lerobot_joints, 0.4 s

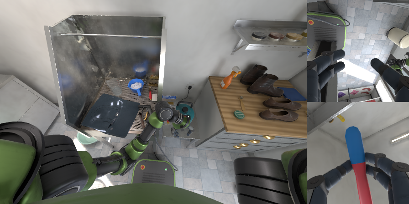R joints -78 -45 28 -50 -103 158, 159 -674 943, 61 -11 78, -24 92 32, 13, tips 0 -14 144, 12 17 146, -12 15 146. L joints -42 7 127 43 -92 158, 307 -151 1053, -20 -27 -94, 7 -96 26, 44, tips 0 31 146, 12 -30 147, -12 -30 147. Torso joints 660. Base. Head 5 55. Camera 103 3 1655, 57 5 -82, 9 -100 0
{"right_j1.pos": -78.2, "right_j2.pos": -44.5, "right_j3.pos": 27.8, "right_j4.pos": -50.2, "right_j5.pos": -103.2, "right_j6.pos": 158.2, "right_grip.pos": 10, "right_thumb_x.pos": 0.0, "right_thumb_y.pos": -14.4, "right_thumb_z.pos": 144.2, "right_index_x.pos": 11.5, "right_index_y.pos": 16.8, "right_index_z.pos": 145.8, "right_middle_x.pos": -11.5, "right_middle_y.pos": 14.9, "right_middle_z.pos": 145.9, "left_j1.pos": -42.3, "left_j2.pos": 7.3, "left_j3.pos": 126.6, "left_j4.pos": 43.1, "left_j5.pos": -92.1, "left_j6.pos": 158.4, "left_grip.pos": 35, "left_thumb_x.pos": 0.0, "left_thumb_y.pos": 31.0, "left_thumb_z.pos": 145.7, "left_index_x.pos": 11.5, "left_index_y.pos": -30.3, "left_index_z.pos": 147.0, "left_middle_x.pos": -11.5, "left_middle_y.pos": -29.8, "left_middle_z.pos": 146.7, "t1.pos": 660.3, "forward.pos": 0.0, "left.pos": 0.0, "turn_left.pos": 0.0, "pan.pos": 4.9, "tilt.pos": 55.0}

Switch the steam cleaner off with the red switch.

{"right_j1.pos": -78.2, "right_j2.pos": -44.5, "right_j3.pos": 27.8, "right_j4.pos": -50.2, "right_j5.pos": -103.2, "right_j6.pos": 158.2, "right_grip.pos": 0, "right_thumb_x.pos": 0.0, "right_thumb_y.pos": 1.8, "right_thumb_z.pos": 137.2, "right_index_x.pos": 11.5, "right_index_y.pos": -0.9, "right_index_z.pos": 138.1, "right_middle_x.pos": -11.5, "right_middle_y.pos": 0.1, "right_middle_z.pos": 139.7, "left_j1.pos": -42.3, "left_j2.pos": 7.3, "left_j3.pos": 126.6, "left_j4.pos": 43.1, "left_j5.pos": -92.1, "left_j6.pos": 158.4, "left_grip.pos": 35, "left_thumb_x.pos": 0.0, "left_thumb_y.pos": 31.4, "left_thumb_z.pos": 145.7, "left_index_x.pos": 11.5, "left_index_y.pos": -30.4, "left_index_z.pos": 147.1, "left_middle_x.pos": -11.5, "left_middle_y.pos": -29.7, "left_middle_z.pos": 146.8, "t1.pos": 660.3, "forward.pos": 0.0, "left.pos": 0.1, "turn_left.pos": 0.0, "pan.pos": 4.9, "tilt.pos": 55.0}
